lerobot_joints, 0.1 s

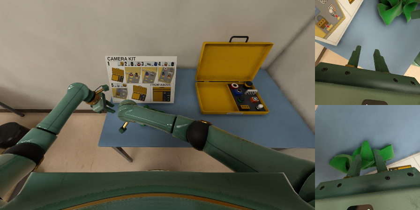R joints 44 -14 -76 59 52 -105 -52, 416 92 65, 27 -13 -95, 42 91 0, 34. L joints 27 33 -24 79 86 -91 -32, 486 269 82, 14 -39 -91, -94 -34 0, 34. Torso joints 430. Base. Head 0 56. Camera 109 0 675, 56 0 -83, 0 -100 0
{"right_j1.pos": 44.2, "right_j2.pos": -13.8, "right_j3.pos": -75.6, "right_j4.pos": 59.2, "right_j5.pos": 51.6, "right_j6.pos": -105.0, "right_j7.pos": -51.5, "right_grip.pos": 31, "left_j1.pos": 26.6, "left_j2.pos": 32.9, "left_j3.pos": -24.5, "left_j4.pos": 78.7, "left_j5.pos": 86.3, "left_j6.pos": -91.3, "left_j7.pos": -32.1, "left_grip.pos": 31, "t1.pos": 430.3, "forward.pos": 0.0, "left.pos": 0.0, "turn_left.pos": 0.0, "pan.pos": 0.0, "tilt.pos": 55.9}

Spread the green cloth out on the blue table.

{"right_j1.pos": 43.7, "right_j2.pos": -15.4, "right_j3.pos": -77.8, "right_j4.pos": 52.1, "right_j5.pos": 48.8, "right_j6.pos": -96.5, "right_j7.pos": -55.2, "right_grip.pos": 31, "left_j1.pos": 26.6, "left_j2.pos": 32.9, "left_j3.pos": -24.5, "left_j4.pos": 78.7, "left_j5.pos": 86.3, "left_j6.pos": -91.3, "left_j7.pos": -32.1, "left_grip.pos": 31, "t1.pos": 430.2, "forward.pos": 0.1, "left.pos": 0.0, "turn_left.pos": 0.0, "pan.pos": 0.0, "tilt.pos": 55.9}
